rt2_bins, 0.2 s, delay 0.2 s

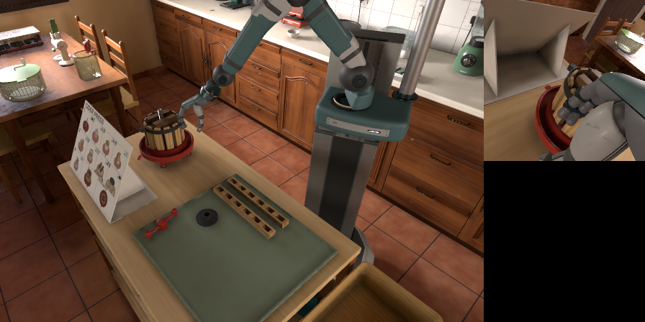R 310 -524 1032, 28 1 -96, 4 -100 0, 50, tips 15 14 124, 21 79 125, 4 79 125. Base. Camera 1173 113 1715, -70 -35 -63, -43 90 -2

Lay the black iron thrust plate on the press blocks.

0 162 156 116 126 139 163 148 128 128 128 128 128 128 128 127 128 128 128 128
